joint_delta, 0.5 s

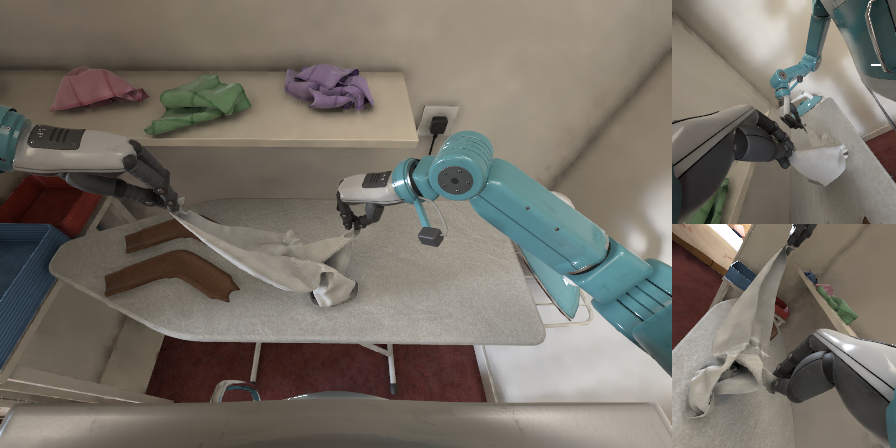R joints 42 31 -51 112 59 -64 -9, 417 -28 1068, 7 15 -99, 38 91 16, 0, tips 15 38 123, 21 48 125, 5 40 121. L joints 48 83 -44 124 125 -53 -48, 349 229 1203, 8 -29 -95, -24 92 -30, 0, tips 15 -54 122, 21 -60 125, 5 -39 120. Torso joints 460. Base. Head 0 54. Camera 100 0 1506, 58 0 -81, 0 -100 0

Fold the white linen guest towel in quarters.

R484613578593579500514500t504528486i497479489m499498498 L508489493527437539583500t504477487i498520491m500502499 B500500500
